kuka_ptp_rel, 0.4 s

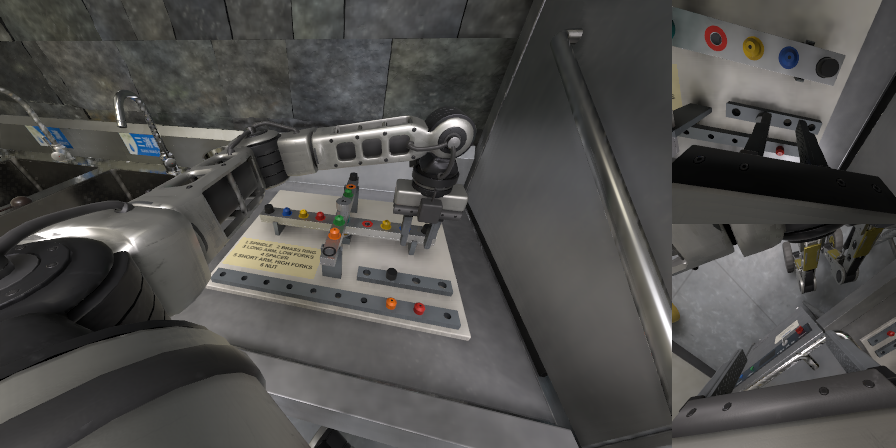R joints 154 75 -101 131 -41 116 -114, 211 -279 296, 0 0 -100, 0 100 0, 110. L joints 86 36 -78 96 -93 100 87, 466 149 110, 1 0 -100, 47 -88 1, 35. Torso joints 299. Base. Head 40 38. Camera 106 56 414, 60 51 -62, 64 -77 0

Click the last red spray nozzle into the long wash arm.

L: PTP_REL {A1 -2.83, A2 -2.70, A3 -1.18, A4 14.06, A5 -0.76, A6 -1.23, A7 16.51}
